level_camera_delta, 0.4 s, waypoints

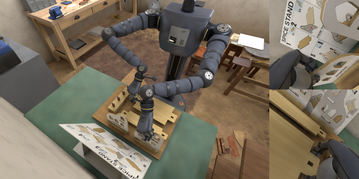R -1 785 565, 0 100 0, -54 0 -84, 53, tips 15 10 125, 23 78 125, 6 78 125, -10 43 56, -21 40 52. L 65 667 251, 42 87 -27, 54 0 84, 3, tips 15 -38 124, 24 -56 125, 7 -56 125, -10 -41 57, -21 -38 54. Base. Camera 1653, -1 77 63, 100 1 0

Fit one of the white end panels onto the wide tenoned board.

R500501501500500500485t504544488i498477495m499478493r500500500l501499502 L500492500500500500497t505461478i495520490m498517490r500500499l500500500 B500500500
